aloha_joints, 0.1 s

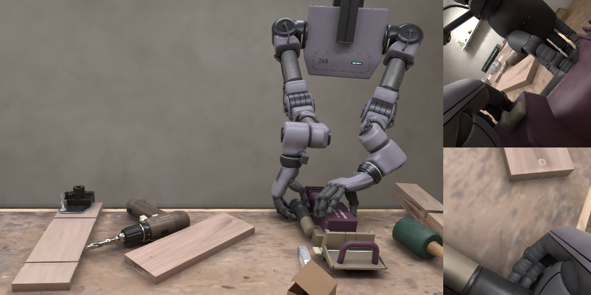R joints 38 -15 51 -12 -87 90, 607 -102 28, -6 60 -80, 17 -79 -60, 31, tips -1 19 122, 22 65 125, 5 67 126, -13 68 121, -32 66 110. L joints 37 -16 55 31 -56 -80, 671 -12 55, 39 -13 -91, -30 92 -26, 72, tips 3 -4 123, 25 -91 125, 5 -91 126, -15 -95 122, -37 -91 108. Torso joints 590. Base. Camera 1658 -130 511, -94 -19 -28, -21 98 6
[0.641, -0.282, 0.965, 0.539, -0.978, -1.396, 0.75, 0.003, -0.004, 0.123, 0.025, -0.091, 0.125, 0.005, -0.091, 0.126, -0.015, -0.095, 0.122, -0.037, -0.091, 0.108, 0.671, -0.263, 0.893, -0.212, -1.524, 1.564, 0.33, -0.001, 0.019, 0.122, 0.022, 0.065, 0.125, 0.005, 0.067, 0.126, -0.013, 0.068, 0.121, -0.032, 0.066, 0.110, 0.590, 0.000, 0.000, 0.000]

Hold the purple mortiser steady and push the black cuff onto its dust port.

[0.643, -0.281, 0.965, 0.533, -0.973, -1.387, 0.71, 0.003, -0.003, 0.123, 0.025, -0.091, 0.126, 0.005, -0.092, 0.126, -0.015, -0.096, 0.122, -0.038, -0.092, 0.109, 0.669, -0.265, 0.897, -0.211, -1.524, 1.555, 0.20, -0.001, 0.018, 0.122, 0.022, 0.066, 0.125, 0.005, 0.068, 0.126, -0.013, 0.069, 0.121, -0.032, 0.067, 0.110, 0.590, 0.000, 0.000, 0.000]
